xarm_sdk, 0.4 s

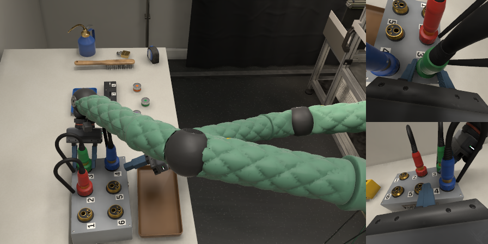R 723 623 139, 43 84 -34, 89 -45 0, 0. L 845 712 100, -50 42 -75, 64 77 1, 49. Camera 45 1106 1183, 49 -51 -71, -67 -74 8
right.set_servo_cartesian([723.3, 623.4, 138.9, 179.4, -70.1, 63.6])
right.set_gripper_position(0)
left.set_servo_cartesian([845.5, 712.4, 100.1, 179.4, -41.0, 140.9])
left.set_gripper_position(377)

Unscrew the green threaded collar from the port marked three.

right.set_servo_cartesian([724.1, 623.4, 138.6, 179.4, -70.0, 63.6])
left.set_servo_cartesian([838.3, 701.8, 100.8, 179.9, -41.4, 139.0])
left.set_gripper_position(301)
